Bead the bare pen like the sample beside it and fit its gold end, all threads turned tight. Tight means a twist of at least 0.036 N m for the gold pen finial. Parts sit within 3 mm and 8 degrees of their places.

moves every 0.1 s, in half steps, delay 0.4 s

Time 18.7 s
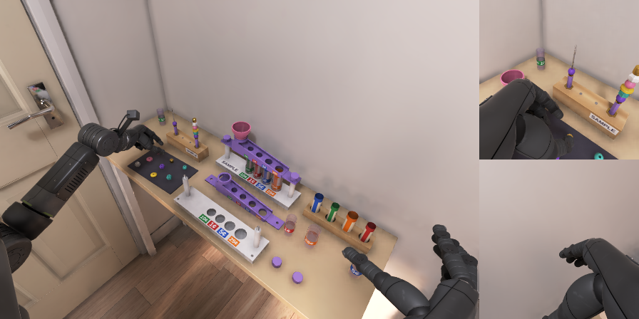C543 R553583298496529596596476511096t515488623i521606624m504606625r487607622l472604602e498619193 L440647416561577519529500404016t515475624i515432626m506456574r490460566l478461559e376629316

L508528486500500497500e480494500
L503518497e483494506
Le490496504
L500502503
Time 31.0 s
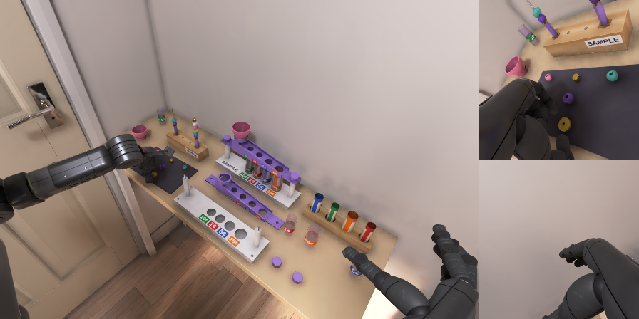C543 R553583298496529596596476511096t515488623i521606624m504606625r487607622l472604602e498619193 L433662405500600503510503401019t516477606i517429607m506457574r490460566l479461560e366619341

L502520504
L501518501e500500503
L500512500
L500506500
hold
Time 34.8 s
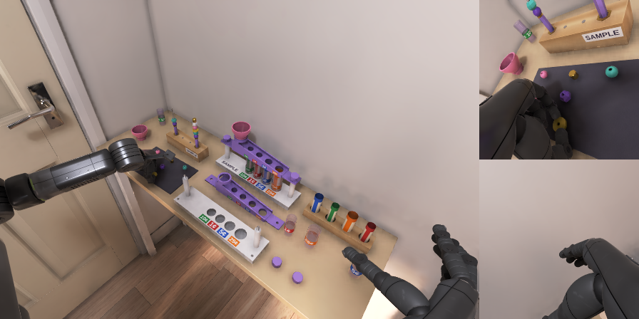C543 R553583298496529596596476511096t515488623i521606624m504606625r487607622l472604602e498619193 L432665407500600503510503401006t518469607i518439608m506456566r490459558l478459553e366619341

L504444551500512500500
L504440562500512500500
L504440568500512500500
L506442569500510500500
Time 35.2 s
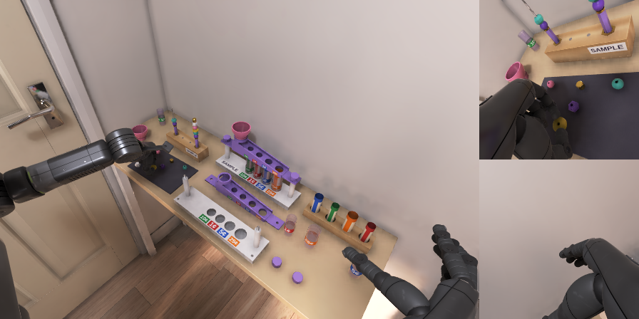C543 R553583298496529596596476511096t515488623i521606624m504606625r487607622l472604602e498619193 L433657411500600503505503400006t518469607i518439608m506456566r490459558l478459553e365616346

L507446573501510501500
L510450573501512501500
L512452575500512500500
L514454572500512500500
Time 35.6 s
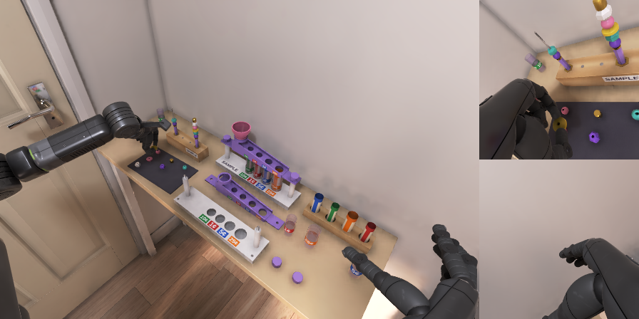C543 R553583298496529596596476511096t515488623i521606624m504606625r487607622l472604602e498619193 L433646423500600503497503400006t518469607i518439608m506456566r490459558l478459553e367611356

L517456572500512500500
L521462565500510500500
L522472549501510499500
L523480531501510499500
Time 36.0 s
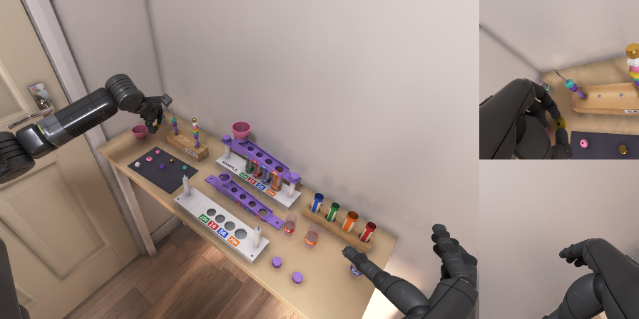C543 R554583298497529596596476511096t515488623i521606624m504606625r487607622l472604602e498619193 L435636439500600502489502401006t518469607i518439608m506456566r490459558l478459553e372604366

L519490512501510501500
L514494502
L507498498501504499500
hold
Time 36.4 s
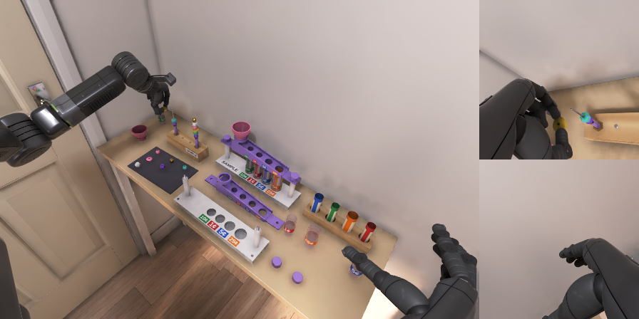C543 R554583298497529596596476511096t515488623i521606624m504606625r487607622l472604602e498619193 L439629451500600502481502402006t518469607i518439608m506456566r490459558l478459553e380599373

hold
hold
L507496496
L514496494
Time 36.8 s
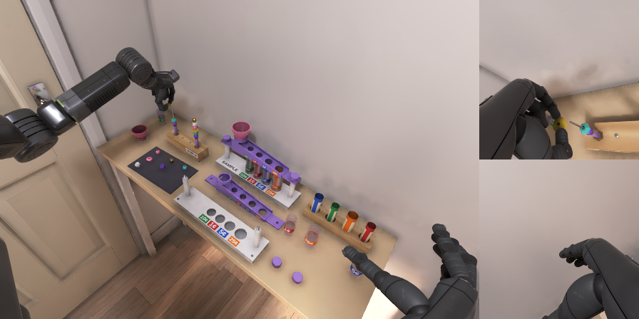C543 R554583298496529596596476511096t515488623i521606624m504606625r487607622l472604602e498619193 L442629452500600503476503403006t518469607i518439608m506456566r490459558l478459553e381599373

L517496494
L513500495
L508502497
L506502497
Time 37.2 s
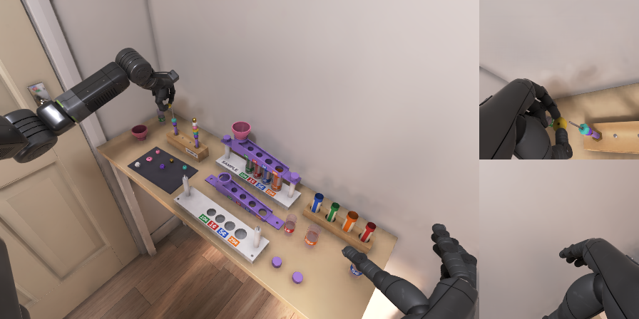C543 R554583298496529596596476511096t515488623i521606624m504606625r487607622l472604602e498619193 L443628452501600503476503403006t518469607i518439608m506456566r490459558l478459553e381599373

L501504499
L501506499
L499510499
L500512497
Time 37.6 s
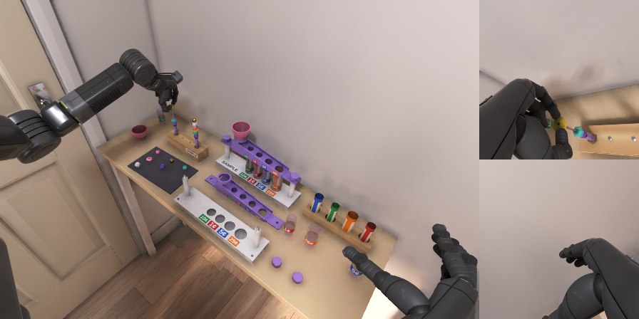C543 R554583298496529596596476511096t515488623i521606624m504606625r487607622l472604602e498619193 L445629451501600503476503403006t518469607i518439608m506456566r490459558l478459553e383600373

L499518499
L500526500
L501534499e498504496
L501534499
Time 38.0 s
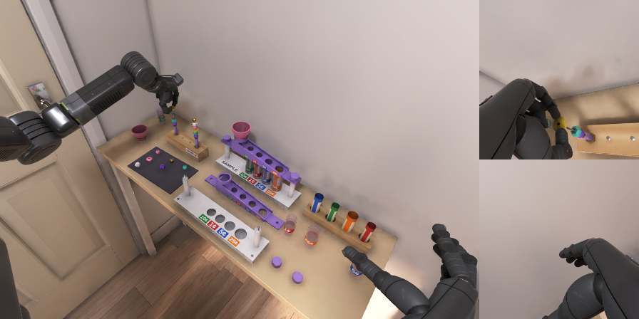C543 R554583298496529596596476511096t515488623i521606624m504606625r487607622l472604602e498619193 L445632451501600503476503403006t518469607i518439608m506456566r490459558l478459553e383600373

L500524497
L500514497
hold
hold
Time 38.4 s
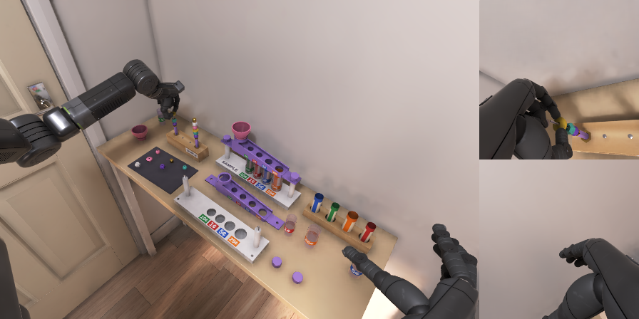C543 R554583298496529596596476511096t515488623i521606624m504606625r487607622l472604602e498619193 L445638451500600503476503403006t518469607i518439608m506456566r490459558l478459553e383601372

hold
hold
hold
hold
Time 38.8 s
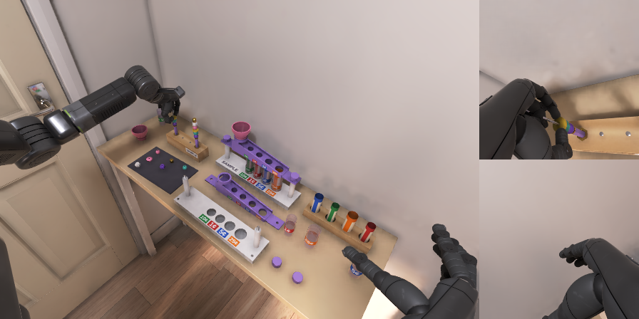C543 R554583298496529596596476511096t515488623i521606624m504606625r487607622l472604602e498619193 L445640451501600503476503403006t518469607i518439608m506456566r490459558l478459553e383602371

L500496500
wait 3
Lt499499500i500504500
Lt500506508i498495510m500500501r500499500
Lt499519516i497476517m500501504r500500502l500500501
Lt493535516i497462514m500501507r500500504l501501502
Lt500535510i499465506m500501507r500501503l501502503
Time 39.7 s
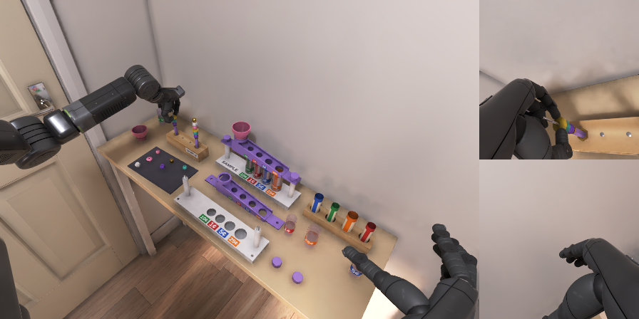C543 R554583298496529596596476511096t515488623i521606624m504606625r487607622l472604602e498619193 L445640451501600503476503403006t518469607i518439608m506456566r490459558l478459553e383602371

Lt501523502m500500505l501502504
Lt502510498i501492498r500502504
Lt499505499i500496499
Li500497499l500500502
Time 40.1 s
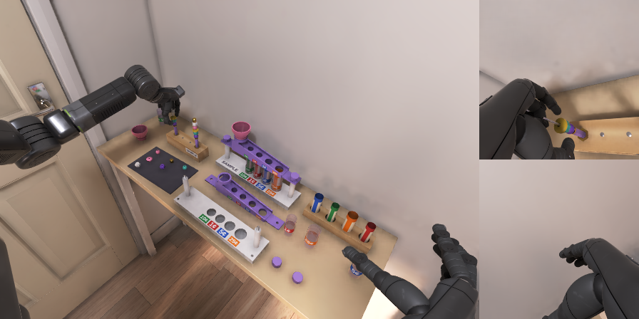C543 R554583298496529596596476511096t515488623i521606624m504606625r487607622l472604602e498619193 L445640451501600503476503403055t513500625i514404626m506457572r490459561l479460555e383602371

Lr500500502
Lr500499501
Lr500499501l500499501
hold
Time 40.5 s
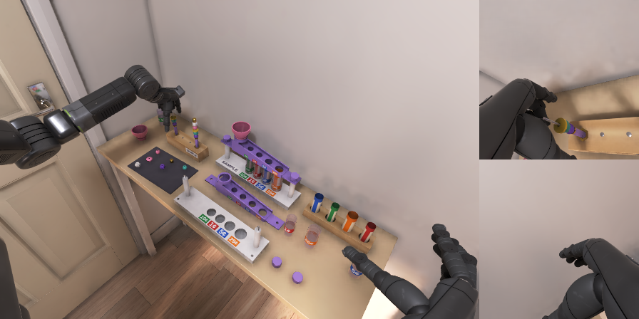C543 R554583298496529596596476511096t515488623i521606624m504606625r487607622l472604602e498619193 L445640451501600503476503403068t516511623i515398625m506457574r490461565l479462558e383602371

L494498497t500490502i500505502
L484498499t500484502i500511502
L473498496500496497500t500485501i500511501
L467500491501492490500t500490500i500512500
L466504484502486483500t500491499i500510499
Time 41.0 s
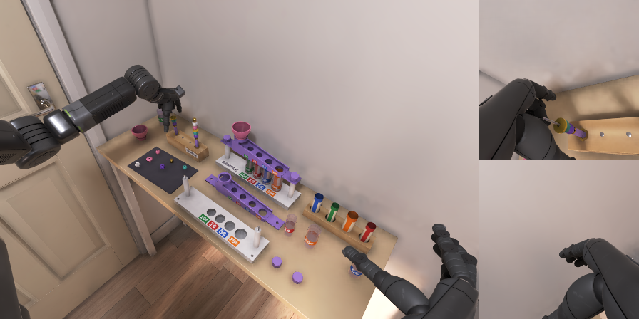C543 R554583298496529596596476511096t515488623i521606624m504606625r487607622l472604602e498619193 L445640451501600503476503403071t515512623i515395624m506457574r490460566l478461560e382602371

L470508477502480477500t500489500i500512500
L474510472501478473500t500488500i500513500
L479512469502476472500t500489500i500513500
L482514469502476472500t500491500i500512500
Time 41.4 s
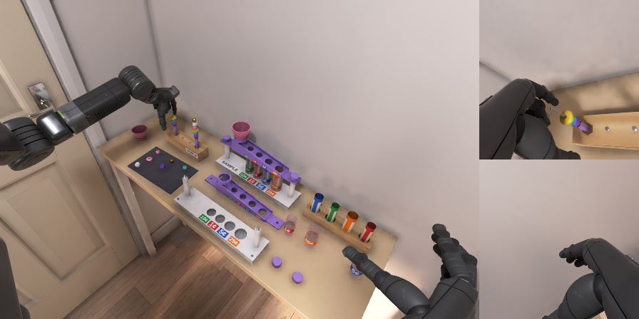C543 R554583298496529596596476511096t515488623i521606624m504606625r487607622l472604602e498619193 L439640450505600503480504402047t515495625i515409625m506457574r490460566l478461560e376603368

L484518468502478472500t500492500i500505500
L485518469504478473500t500498500i500504500
L489518468504476473500t500497500i500503500
L491520469502476472500t500498499
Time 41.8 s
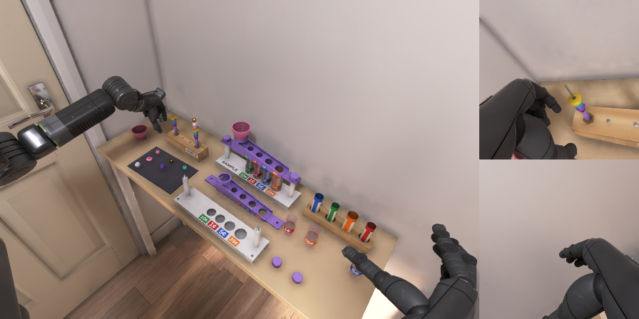C543 R553583298496529596596476511096t515488623i521606624m504606625r487607622l472604602e498619193 L435643445523597507497508400026t515482625i515425625m506457574r490460566l478461560e369610358

L492524470502478472500t500494499i500507499m500500497r500500497l501500497
L492526470502478472500t500499500i500501500m499500500r500500499l501500500
L492528473504476473500t500496499i500504499m500500499r500500499l500500499
L494530478504476473500t500501500i500498500m500500502r500500502l500500501
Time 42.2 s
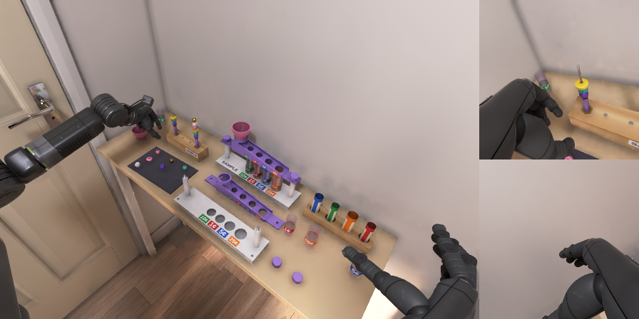C543 R553583298496529596596476511096t515488623i521606624m504606625r487607622l472604602e498619193 L433646439540590515516509402019t515477625i515430625m506457574r490460566l478461560e367618345

L494534483502478472500
L496532490502480474500t500502501
L497526494502482480500
L500514497502488486500
